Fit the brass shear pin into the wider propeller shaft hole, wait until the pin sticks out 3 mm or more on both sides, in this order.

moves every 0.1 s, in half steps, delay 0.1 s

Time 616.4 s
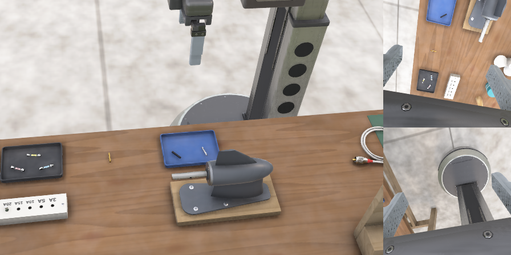C550 R470675561500600500484500599110e510605621 L511675453500600500516500401110e571607474

hold
R500504500 L500504500
R500518500e500518500 L500518500e500518500
R500536500e500536500 L500534500e500536500
R500550500e498548500 L500550500e502548498
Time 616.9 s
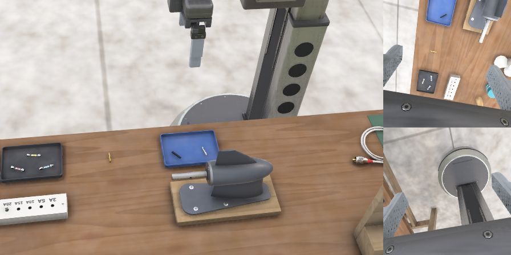C550 R470679561500600500484500599110e510608621 L511679453500600500516500401110e571610473

R500554500e496546501 L498554500e503550493
R500552502e496544501 L500552502e501548496
R500544502e500544500 L500544502e500544500
R500540502e500544500 L502540502e500542502
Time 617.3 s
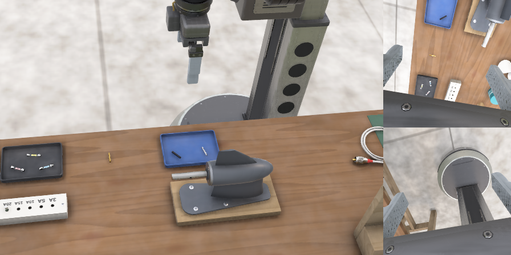C550 R470689561500600500484500599110e510617622 L511689453500600500516500401110e571620473

R500540502e502544500 L500538502e498542502
R500530500e506540499 L500530500e498536509
Re506524499 Le498520509
R500502500
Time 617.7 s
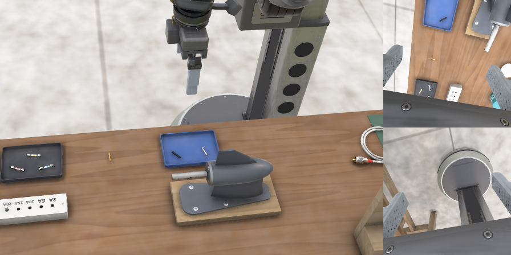C550 R470695561500600500484500599110e510625621 L511695453500600500516500401110e571627474

hold
hold
hold
L498504500500502500495
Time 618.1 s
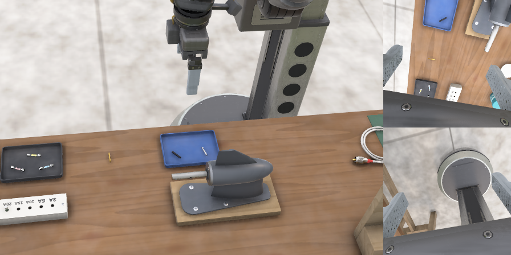C550 R470695561500600500484500599110e510625621 L511695453500600500516500401110e571627474

L490520502500508500500e493502497
L479542505500516498485e483504496
L466564506500526498500e466512487
L457578508501534496490e454522478
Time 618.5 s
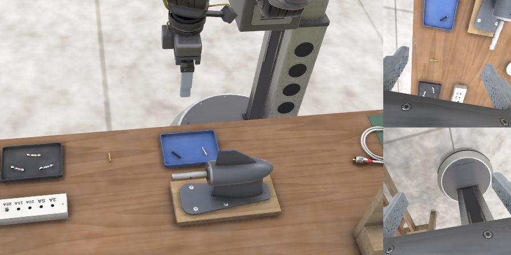C550 R470695561500600500484500599110e510625621 L507702454501600500505500400095e567628473

L451582509501538494500e442530472
L451578509499540494490e435536467
L451572511498538492500e433534476
L456566512498536492490e431530485
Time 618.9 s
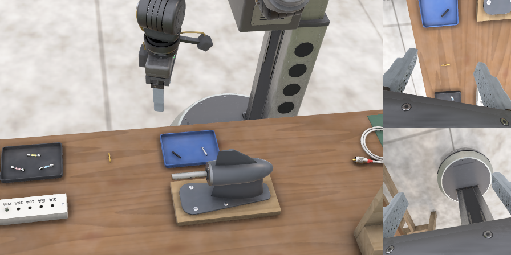C550 R470695561500600500484500599110e510625621 L497718455506600499478500402075e555634467

L456562514498536490500e429530494
L456558514496538491490e429534494
L458556512494538491500
L459554511494536491490e428528508
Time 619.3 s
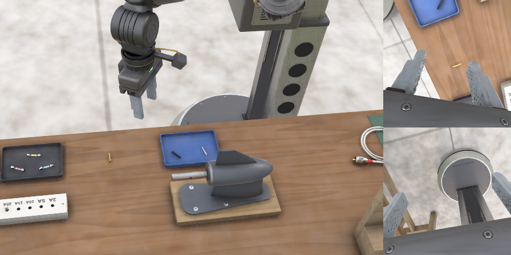C550 R470695561500600500484500599110e510625621 L488730458512599494454500411055e540640467

L461548511493536489500e430534508
L463546510491536490491e433534511
L465544508491536490500e437524520
L467542508490536490490e440522524
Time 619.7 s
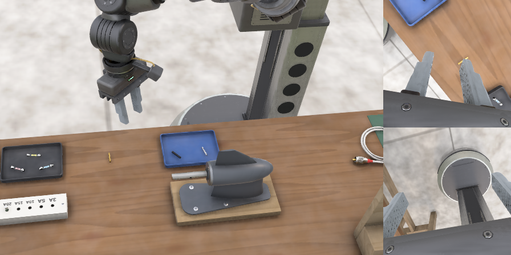C550 R470695561500600500484500599110e510625621 L481740460517597485433500426036e526646470

L471538507490536490500e444522523
L472536504488534491500e451526519
L476536501486534491500e456534512
L479536499486534491500e462542503
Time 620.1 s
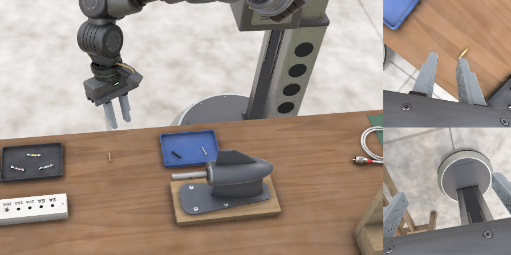C550 R470695561500600500484500599110e510625621 L476747460519595474419500441026e517650473

L481534496484536493500e467542497
L482532494484534493500e473538498
L488532492484534493500e475536499
L491532490482534494500e479534499
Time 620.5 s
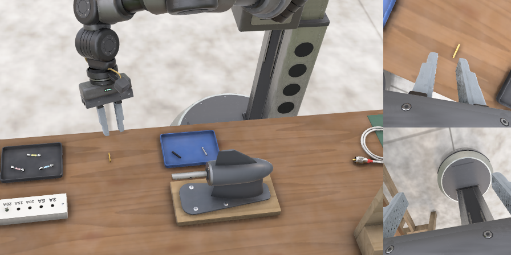C550 R470695561500600500484500599110e510625621 L472754459516590460407500463026e510658473

L493526489485528495500e485526497
L497522488487522497500e489520498
L498514492492516500500
L501510496494512499500
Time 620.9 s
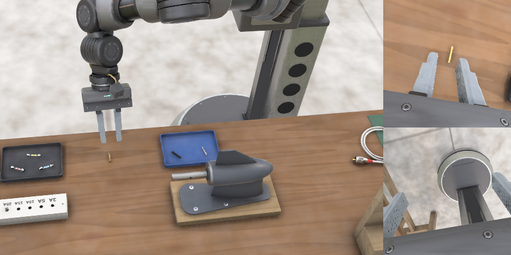C550 R470695561500600500484500599110e510625621 L471759457510585448402500482026e506664473

hold
hold
L500500500
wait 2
L500502498500500500486
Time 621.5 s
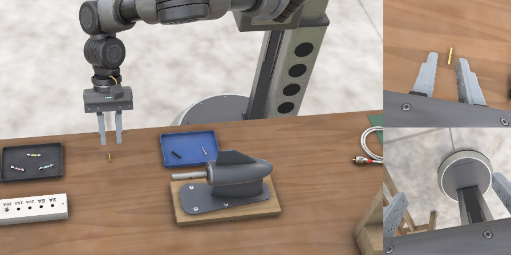C550 R470695561500600500484500599110e510625621 L471760457509584447401500484026e506664473

L499506496500498500500
L499510496
L499510496500498500500
L499510496500498500500
